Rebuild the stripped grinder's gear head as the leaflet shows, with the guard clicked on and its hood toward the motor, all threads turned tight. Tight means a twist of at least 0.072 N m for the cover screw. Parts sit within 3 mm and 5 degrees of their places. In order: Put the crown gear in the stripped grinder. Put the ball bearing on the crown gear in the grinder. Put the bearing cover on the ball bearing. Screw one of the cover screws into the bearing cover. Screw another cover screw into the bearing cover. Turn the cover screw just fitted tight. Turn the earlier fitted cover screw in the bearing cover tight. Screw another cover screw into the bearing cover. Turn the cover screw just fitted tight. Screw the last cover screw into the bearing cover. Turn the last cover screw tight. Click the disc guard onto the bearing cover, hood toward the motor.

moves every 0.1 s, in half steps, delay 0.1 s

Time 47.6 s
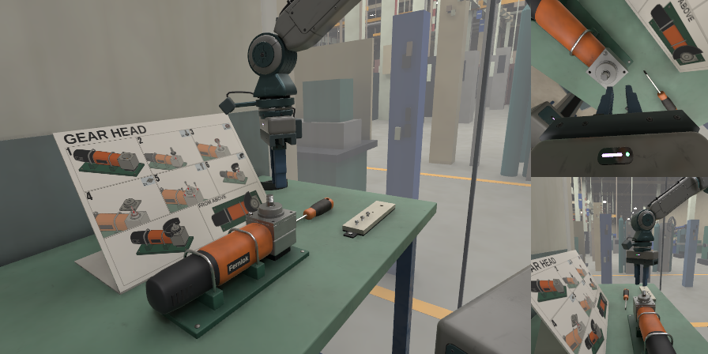C515 R505545401499600500483500599022e570442363

R589532548500488500500
R587532549500488500504
R587532549500488500500
R587532549500488500500
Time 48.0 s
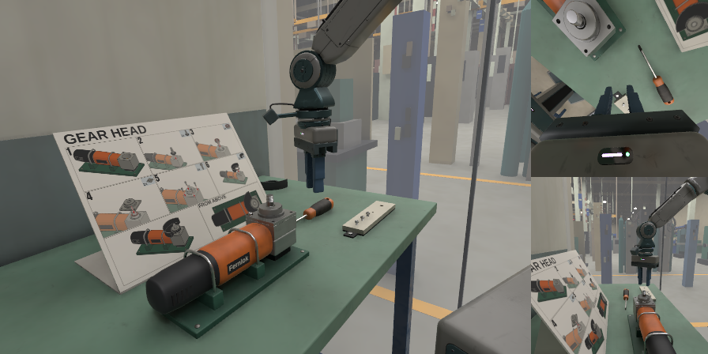C515 R523552412499600500474500597026e578441367

R589534548499488498500
R589534548499488498504
R585534548500488500500
R579534546500488500500
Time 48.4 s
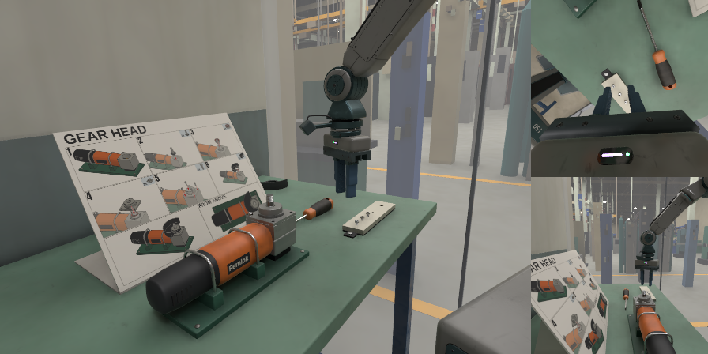C515 R542559422500600500466500594030e584442372

R567532538500490500500
R551530530500492500500
R529526516
R511520504502498499500
